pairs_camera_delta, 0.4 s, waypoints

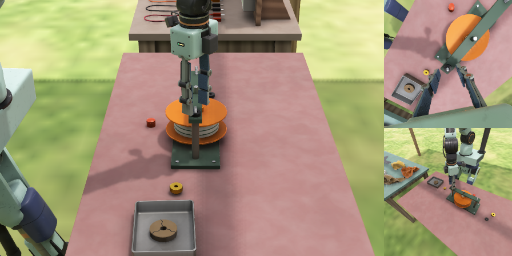R 9 -62 1377, 2 86 50, 59 -41 69, 49. Base. Camera 805, -1 -86 -50

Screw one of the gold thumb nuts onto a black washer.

position x=-18 y=+5 z=-52 rotation rx=+0.0 ry=-3.1 rz=-2.0 grip=-1 | base forward=+0 left=+0 turn_left=+0.0
